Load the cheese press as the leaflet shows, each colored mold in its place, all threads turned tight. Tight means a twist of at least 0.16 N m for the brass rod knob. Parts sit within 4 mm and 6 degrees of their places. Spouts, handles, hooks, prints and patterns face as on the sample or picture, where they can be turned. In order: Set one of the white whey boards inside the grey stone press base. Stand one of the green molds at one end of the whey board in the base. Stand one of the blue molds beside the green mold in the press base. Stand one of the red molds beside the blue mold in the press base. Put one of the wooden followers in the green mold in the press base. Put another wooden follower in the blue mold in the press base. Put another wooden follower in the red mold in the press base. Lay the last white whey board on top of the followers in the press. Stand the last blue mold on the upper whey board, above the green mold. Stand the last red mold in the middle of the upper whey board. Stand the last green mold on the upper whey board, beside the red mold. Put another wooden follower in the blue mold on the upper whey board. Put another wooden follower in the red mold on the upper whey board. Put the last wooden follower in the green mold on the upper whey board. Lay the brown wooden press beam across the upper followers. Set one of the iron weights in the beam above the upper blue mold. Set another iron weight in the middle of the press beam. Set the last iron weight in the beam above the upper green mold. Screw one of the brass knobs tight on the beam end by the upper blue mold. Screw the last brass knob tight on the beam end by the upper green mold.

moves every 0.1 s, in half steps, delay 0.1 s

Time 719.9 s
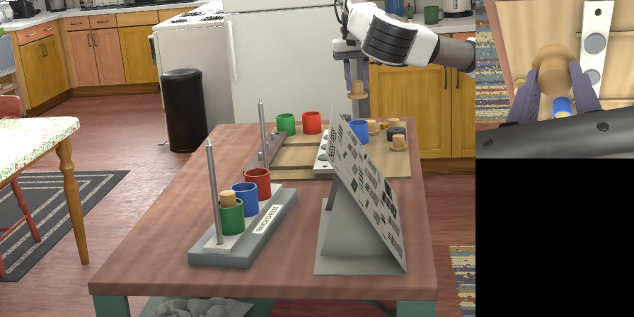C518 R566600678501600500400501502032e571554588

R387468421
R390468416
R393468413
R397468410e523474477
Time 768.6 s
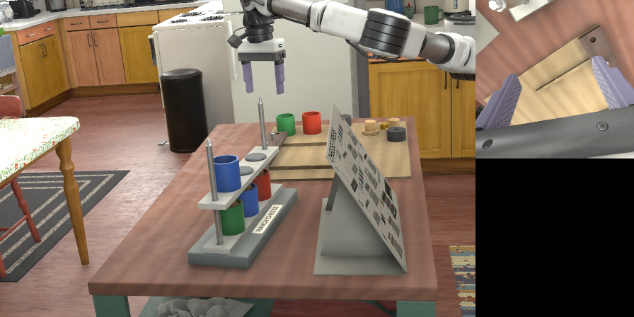C518 R510595666501600500418501558079e569553602

R542538632502512499500
R544538631502512499500
R544538631502514499500
R544536631500514500500
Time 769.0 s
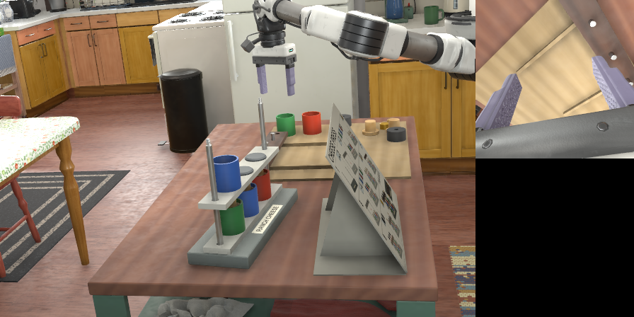C518 R518602692502600499424502565079e560554614

R541536630500514500500
R541536630500512500500
R541538630502512499500
R544540631502510499500
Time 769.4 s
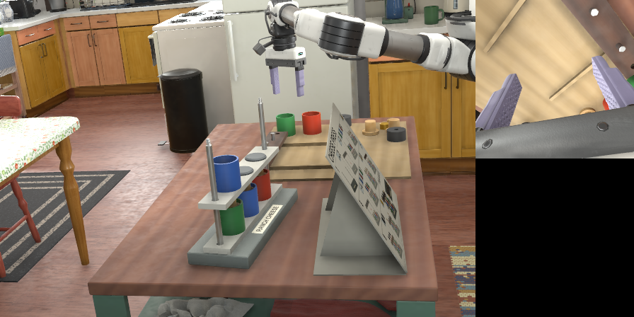C518 R527610719502600499430502572079e551556633

R543540629502510499500
R541542630
R541544628501506502500
R542550625
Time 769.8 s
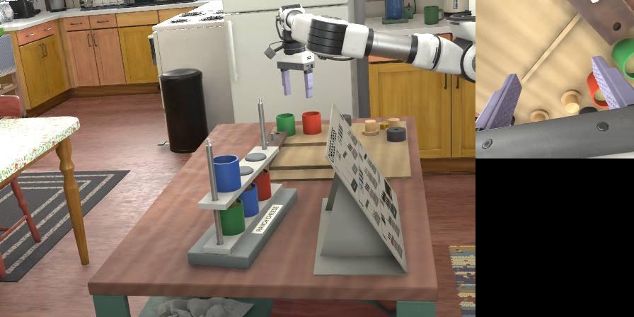C518 R536618745502600499435502576079e547560656

R541552621
R535554607502500499500
R527554586
R518548557
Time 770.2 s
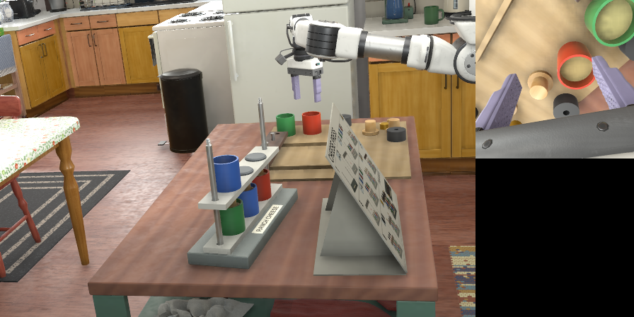C518 R544628769502600498436503577079e549566680

R508536531
R502522514
R501510504
hold
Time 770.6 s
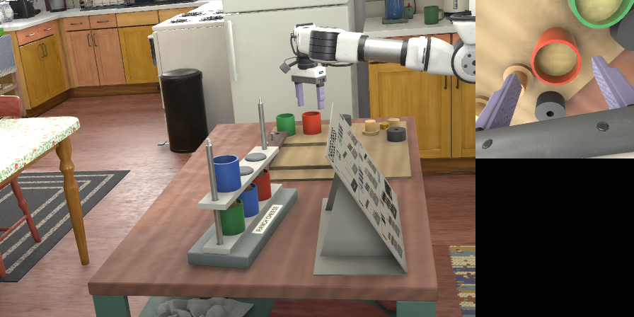C518 R547636777502600499436502577079e551571688

hold
hold
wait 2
R498510501
R498522501501500502500
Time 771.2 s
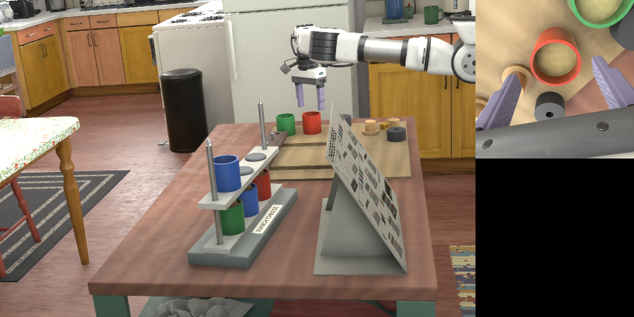C518 R547637777502600499436502577079e551571688

R498540501
R500548500
R500542500
R500528500
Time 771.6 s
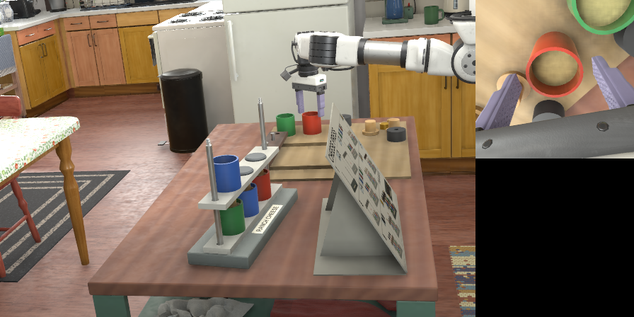C518 R547643777501600499436501577079e550574688

R500514500
hold
hold
hold
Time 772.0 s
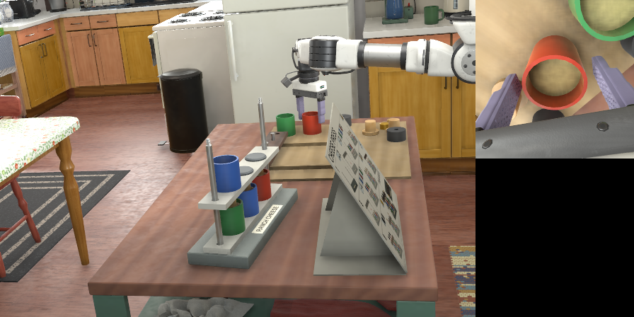C518 R547647777501600499436501577079e550576688

hold
R500500500500500500479
hold
hold
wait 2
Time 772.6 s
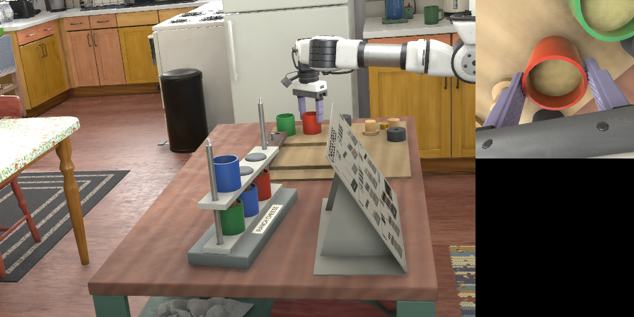C518 R547647777501600499436501577060e550576688

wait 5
R500498500
R500488500
R499474498
R496448495
R492426486
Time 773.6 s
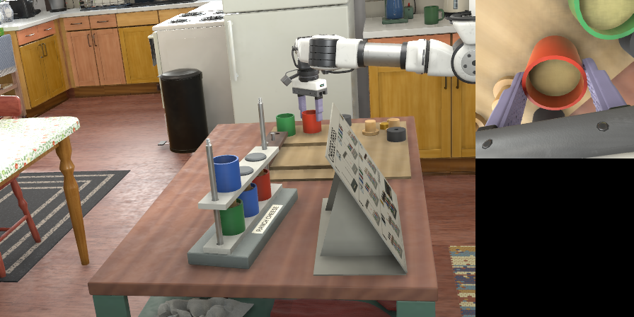C518 R547645777501600499436501577060e550575688

R482408463
R471402438
R458406414
R452414401
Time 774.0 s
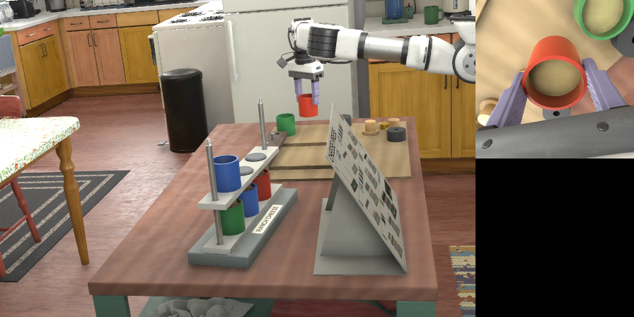C518 R543628770501600500436501577060e549566680

R448426392
R447436388
R444444385
R443448383
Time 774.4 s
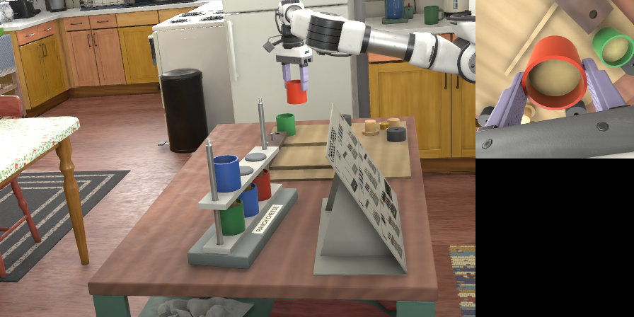C518 R533613749501600500436501577060e548558661

R445452380
R446454378
R448454377
R450454377
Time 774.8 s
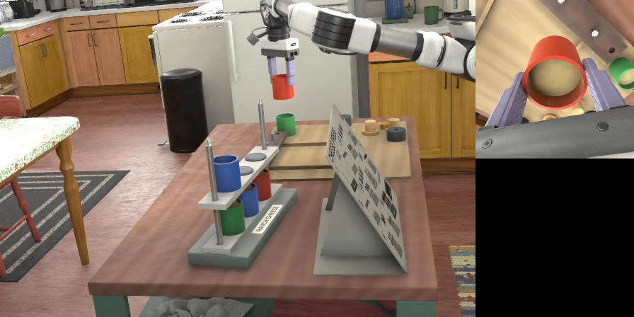C518 R522603725501600500436501577060e550554641

R452454376
R454452376
R458452375
R460452374
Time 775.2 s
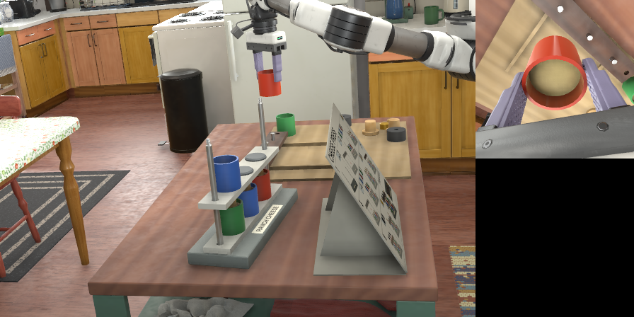C518 R512593701501600500436500577060e556552624

R464454373
R465454373500500500500
R467454372
R471452371
